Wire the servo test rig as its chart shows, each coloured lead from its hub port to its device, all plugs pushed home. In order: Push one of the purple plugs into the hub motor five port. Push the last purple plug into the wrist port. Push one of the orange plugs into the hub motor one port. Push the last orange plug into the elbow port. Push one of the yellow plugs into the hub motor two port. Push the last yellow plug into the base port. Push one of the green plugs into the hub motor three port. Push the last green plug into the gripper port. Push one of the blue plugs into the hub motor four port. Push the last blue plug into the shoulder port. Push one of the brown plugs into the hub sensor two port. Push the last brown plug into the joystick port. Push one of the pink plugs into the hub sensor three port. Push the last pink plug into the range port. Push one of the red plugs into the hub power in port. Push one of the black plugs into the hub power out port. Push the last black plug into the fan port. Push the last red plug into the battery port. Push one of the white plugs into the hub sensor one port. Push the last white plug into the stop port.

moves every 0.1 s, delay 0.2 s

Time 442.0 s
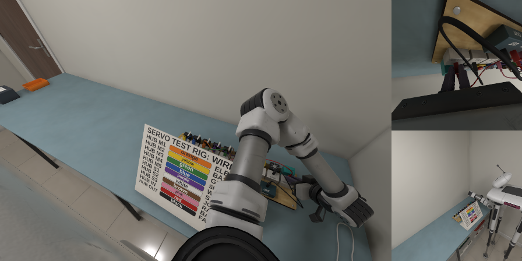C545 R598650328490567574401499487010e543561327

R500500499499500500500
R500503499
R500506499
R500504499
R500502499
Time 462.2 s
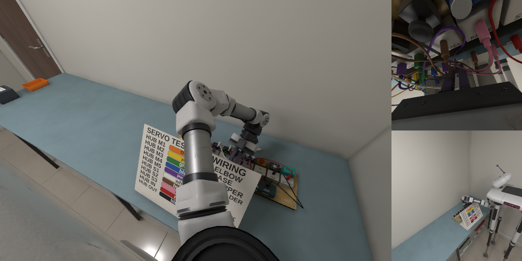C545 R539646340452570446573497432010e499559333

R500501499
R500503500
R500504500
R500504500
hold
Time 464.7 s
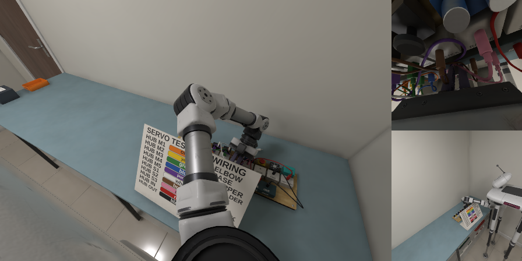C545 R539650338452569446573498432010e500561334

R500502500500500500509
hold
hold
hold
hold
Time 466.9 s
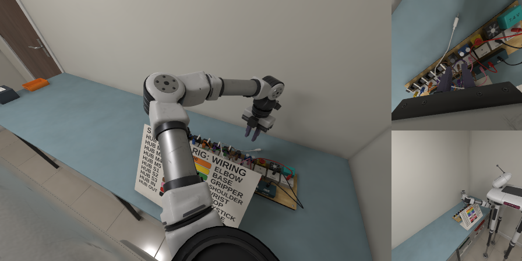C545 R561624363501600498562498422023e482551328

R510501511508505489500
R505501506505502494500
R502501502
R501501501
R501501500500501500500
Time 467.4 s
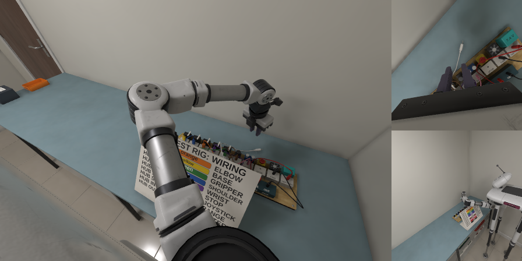C545 R567624370522596515555500417023e473555326

hold
hold
hold
R500501500
R501503498499502500500
R503506494497505499500e503499501
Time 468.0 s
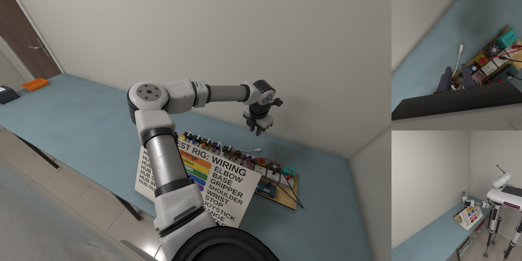C545 R568624369523596515554500416023e472555326

R505510490495508499500e504497501
R507514486493511498500e505496501
R508517483492514497500e507497502
R510518482491517495500e508497502
R511518481491518493500e508496502
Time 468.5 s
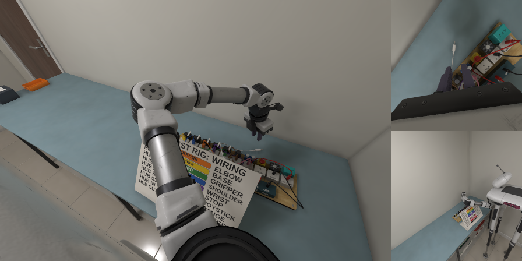C545 R570629365526596504543492410023e474555326

R512518482492518491500e510496503
R513517485493517489500e511495503
R513515490495515487500e513495503
R512513496497513486500e512494502
R511512501500512486500e512495502
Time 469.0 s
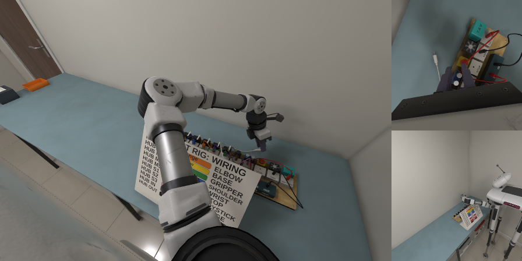C545 R576638356537591482513476404023e479553328

R509511508503510486500e512493501
R508510513506507487500e511494501
R505508518508505488500e510495501
R502508520509503490500e509496501
R499507523510502492500e509495500
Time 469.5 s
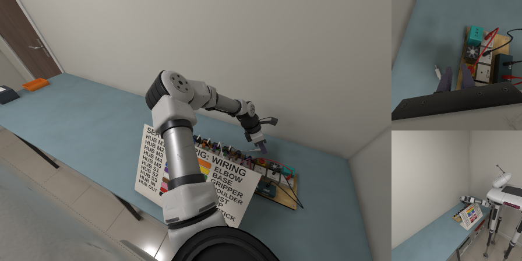C545 R581644359554581477491479403023e485550328

R498506522510501494500e508495500
R497505520509500496500e506496500
R497503517508500497500e505496500
R497502512506500498500e504497500
R498501507
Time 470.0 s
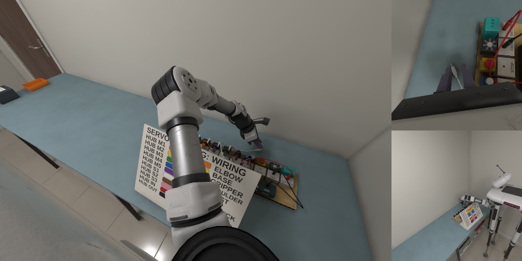C545 R580647370563577488487495401023e489548329

R499501503501500500500
hold
R500500500
hold
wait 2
R501505499500500500506
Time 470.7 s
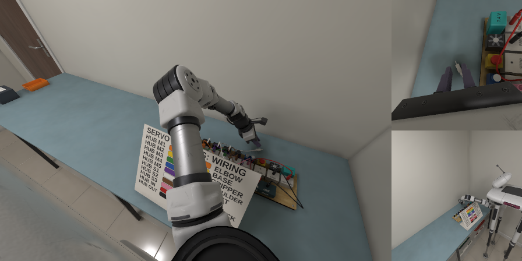C545 R580648372564577491487500401023e490547329

R503510499e499509503
R505519498500499500500e498518506
R506523499e497523507
R505524499e496524506
R503519499e496521505
R502513499e497515503
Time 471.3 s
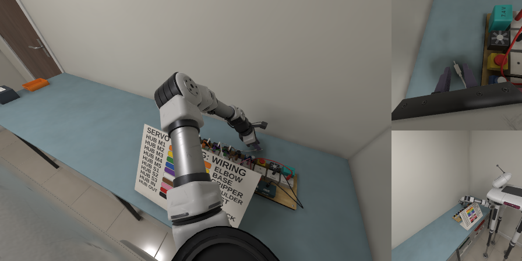C545 R582654372564577492487500401029e490553331

R501507500e497508501
Re498504500
hold
hold
R500500500500500500471
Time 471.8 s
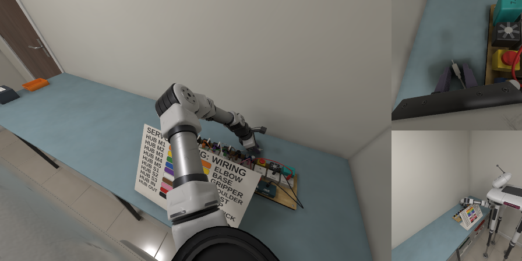C545 R582660372564577492488500401029e488560332

hold
hold
hold
hold
hold
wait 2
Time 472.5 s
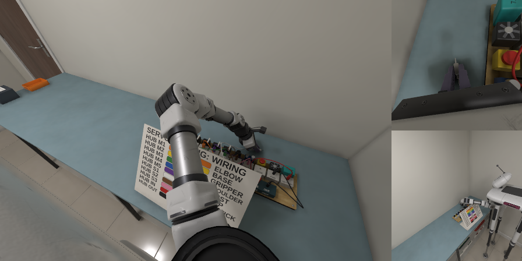C545 R582660372564577492488500401011e488560332

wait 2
R501496500500499502500
R501492501501499505500e508487499
R501484502501498510500e516473496
R500477504501496514500e524463493
R500467507500491518500e534453488
R500458509499487522500e538452484
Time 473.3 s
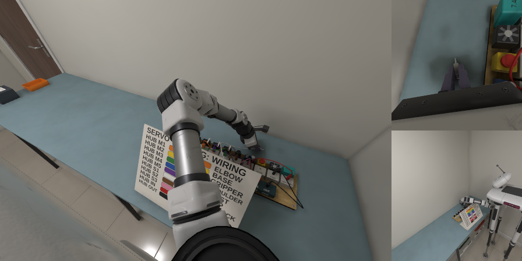C545 R583657372559581493489500401010e491555331

R499450511497482524500e538457483
R498446512496479525500e530472487
R496444511495475525500e522487493
R495444508494473525500e521497497
R496445502493470523500e523502500
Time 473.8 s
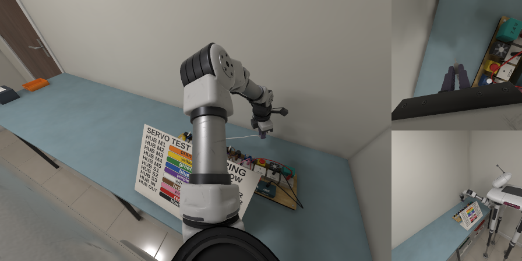C545 R582636376526596500514497401010e507535325

R497449493491469520500e523507503
R498459482490468517500e517511505
R499470474489469515500e510514506
R500484469489472512500e502515507
R500493469491477508500e495514508
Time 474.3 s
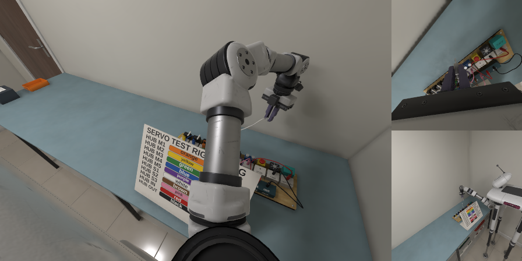C545 R580610375491599491561499421010e517535324

R500501473493483505500e493511506
R500503481495489503500e494507504
R501502490e497504502
R501501496
R500500499500500500500
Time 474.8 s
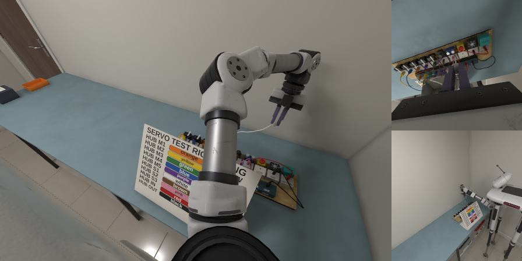C545 R580606362484595474585500447010e516541327

hold
hold
R500503499499500501500
R499514494495499502500
R496532486489498505500e511516506
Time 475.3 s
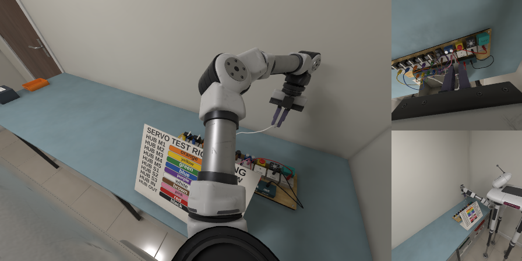C545 R580606361484595473586500448010e515541327

R493550476482498509500e519525508
R491561468477498512500e526532508
R489563463476497514500e527537507
R488556464478496513500e526535505
R489543470483497511500e521530503
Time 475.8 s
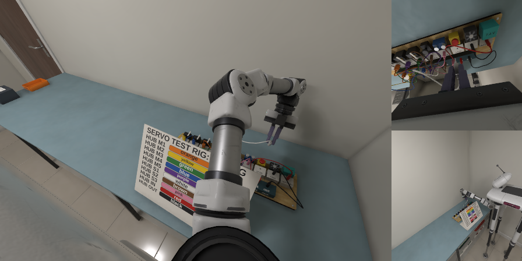C545 R577627351473581448587499451010e522551330

R493527480489498507500e514518500
R497512491e507508500
R499503498499500501500e502502500
hold
R500500500
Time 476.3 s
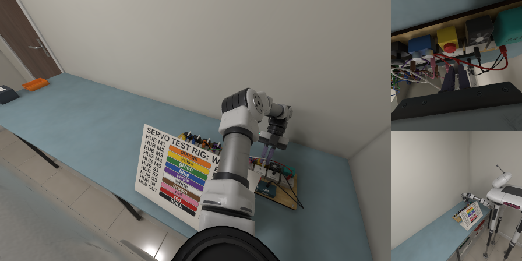C545 R573643340465564431589501455010e531563331

hold
hold
R499504500499500500500
R499507501e497512503
R499508501e495513503
R499506501e495510503
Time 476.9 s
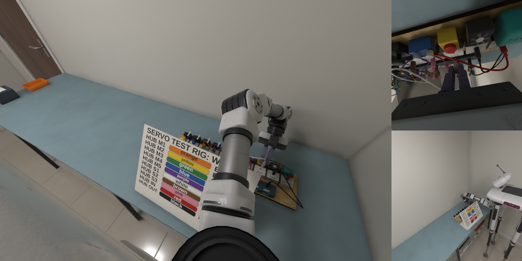C545 R573644340464563431589501454010e531564332

R500505500e496508502
R500505500e496508502
R500505500e495509502
R500505500
R500505500
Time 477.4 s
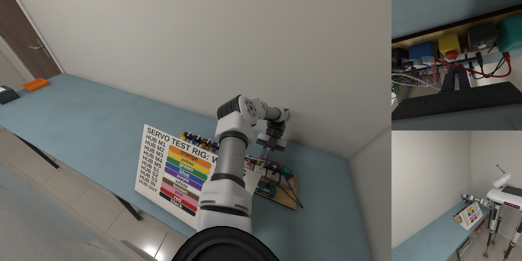C545 R573647340464563431589501454010e529569333

R500506500
R500508500
R500509500501500499500
R500508500
R500510500
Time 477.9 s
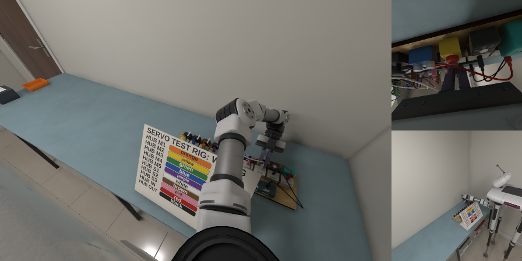C545 R573649340464563431589500454010e529572333

R500512500
R500512500
R500510500
R500509500
R500506500
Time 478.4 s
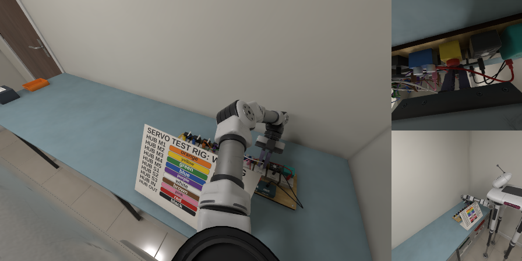C545 R573651340464562430589500455010e529574334

R500502500
R500500500501499500500
R500499500
R500502500500500500500
R500505500
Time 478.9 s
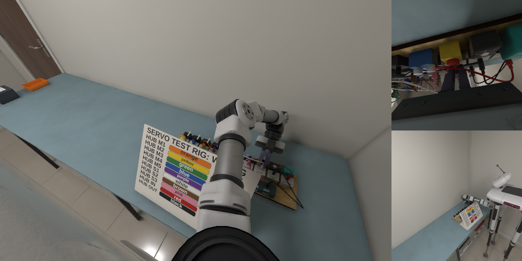C545 R573650340465563430589500455010e529573333

R500504500
R500502500
R500501500
hold
hold
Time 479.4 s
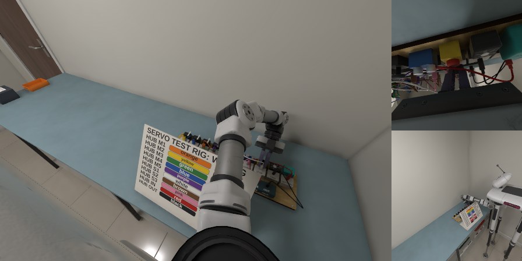C545 R573650340465562430589500455010e529573333

R500501500501500500510
R500501500500500500509
hold
hold
hold
hold
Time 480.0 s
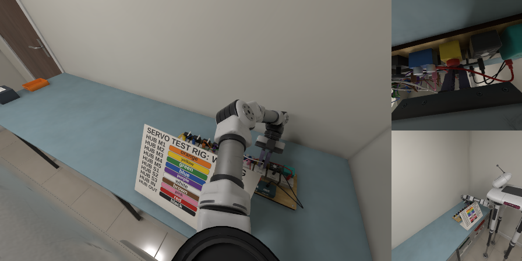C545 R573650340465562430589500455017e529573333

R501499501
R502496503
R503490506
R504481508
R504470510503500498500
R504460511507500496500
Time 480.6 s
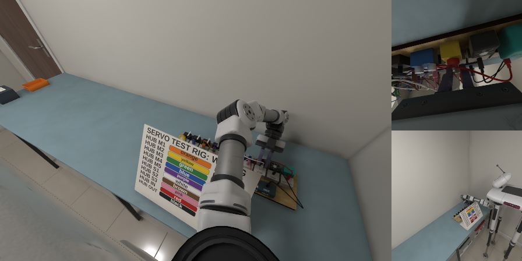C545 R574649341465562430589500455019e529573333

R501452513512500494540
R497447514517500492540e468449494
R493444516520500490540e458448491
R490443520520500489540e457456490
R489443524517500491540e463470491
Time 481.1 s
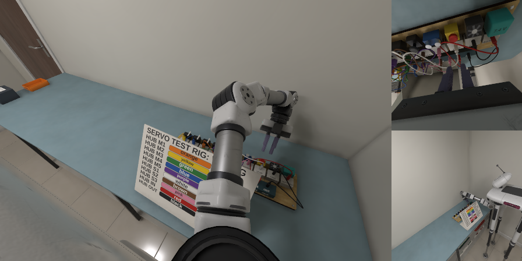C545 R575629347470575441589500455019e523556332

R488444528513500493534e473479492
R487448527510500495500e484482492
R488453525508500496500e490488494
R491464518506500498500e493495497
R494477513504499499500
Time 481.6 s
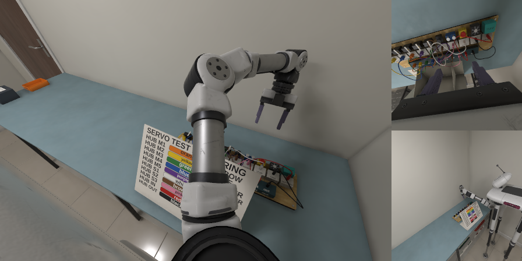C545 R569601359483592465589499455070e506540327

R497488507502500499500
R498495503
R499498501
hold
hold
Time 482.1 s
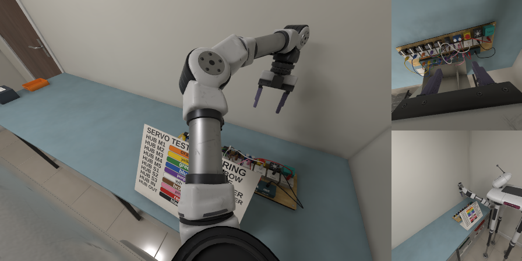C545 R566589365486595471589500455070e504538326

R501500500
hold
hold
hold
hold
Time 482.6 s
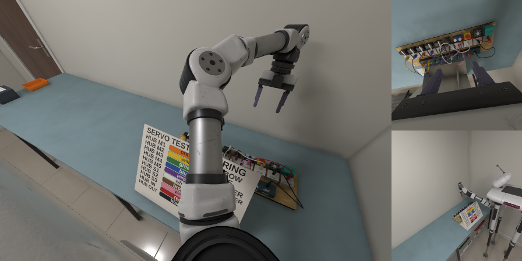C545 R566589365485595471589500455070e505538326

hold
hold
hold
hold
hold
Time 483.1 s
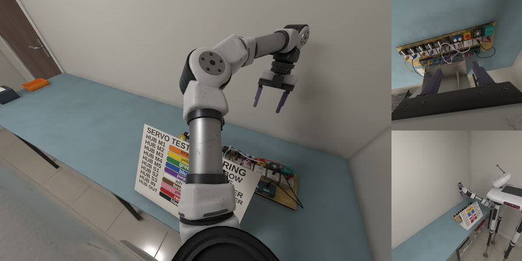C545 R566589365485595471589500455070e505538326

done
